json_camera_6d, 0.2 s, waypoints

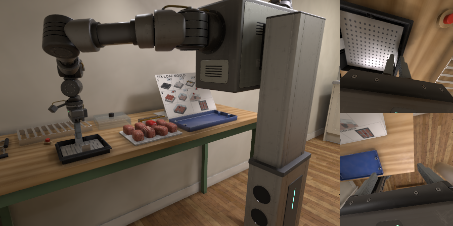R 425 -280 1345, 2 97 25, 80 -16 58, 110. L -399 96 896, 1 97 24, -55 -19 81, 14. Base. Camera 1237, -2 -97 -25
{"right": {"position": [0.425, -0.280, 1.345], "rotation": [-0.603, -0.190, 0.775, 0.798, -0.165, 0.580], "gripper": 0.110}, "left": {"position": [-0.399, 0.096, 0.896], "rotation": [-0.833, 0.145, -0.534, -0.553, -0.193, 0.811], "gripper": 0.014}, "base": [0.000, 0.000, 0.000]}

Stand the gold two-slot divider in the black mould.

{"right": {"position": [0.425, -0.280, 1.345], "rotation": [-0.603, -0.190, 0.775, 0.798, -0.165, 0.580], "gripper": 0.110}, "left": {"position": [-0.400, 0.078, 0.892], "rotation": [-0.833, 0.145, -0.534, -0.553, -0.193, 0.811], "gripper": 0.014}, "base": [0.000, 0.000, 0.000]}
